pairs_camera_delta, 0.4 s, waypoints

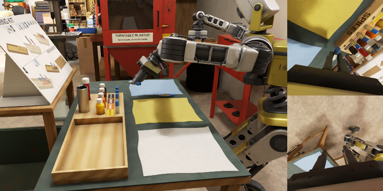R 334 -284 1469, -2 98 17, 99 5 -16, 51. L -35 -67 1126, -64 73 24, -63 -31 -71, 16. Base. Camera 453, -1 -93 -37

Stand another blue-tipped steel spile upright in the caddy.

R: position x=+0 y=+0 z=+0 | L: position x=-9 y=-5 z=-8 rotation rx=-9.1 ry=+11.2 rz=+6.1 grip=-16 | base forward=+0 left=+0 turn_left=+0.0
